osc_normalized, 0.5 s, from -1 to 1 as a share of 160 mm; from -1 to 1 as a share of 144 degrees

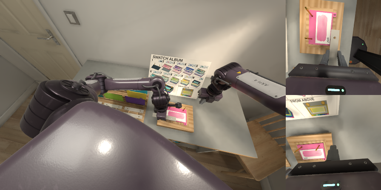R 595 -58 153, 1 0 -100, 45 -89 1, 0. L 372 84 123, 11 -23 -97, -89 -45 0, 26. Base. Head 39 58. Camera 111 44 753, 41 33 -85, 62 -78 0

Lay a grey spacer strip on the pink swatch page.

[0.002, 0.000, 0.000, 0.000, 0.000, 0.000, 1.00, 0.658, -0.187, 0.021, 0.000, 0.000, 0.000, 1.00, 0.000, 0.000, 0.000, 0.000, 0.000]
